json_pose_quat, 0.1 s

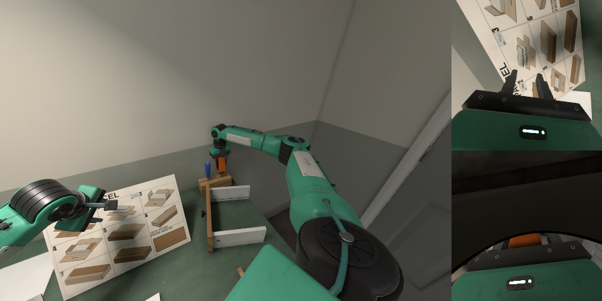R 644 -562 159, -1 0 -100, -27 -96 0, 66. L 637 -19 253, 50 -26 -83, -48 71 -51, 42. Base. Head -46 30. Camera 119 -67 673, 60 -62 -50, -72 -70 0
{"right": {"position": [0.644, -0.562, 0.159], "rotation": [0.001, 0.990, -0.138, -0.005], "gripper": 0.066}, "left": {"position": [0.637, -0.019, 0.253], "rotation": [0.201, -0.315, 0.903, -0.213], "gripper": 0.042}, "base": [0.000, 0.000, 0.000], "head": [-0.797, 0.521]}

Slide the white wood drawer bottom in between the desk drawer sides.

{"right": {"position": [0.645, -0.562, 0.194], "rotation": [0.001, 0.990, -0.138, -0.004]}, "left": {"position": [0.637, -0.018, 0.253], "rotation": [0.201, -0.315, 0.903, -0.214]}}
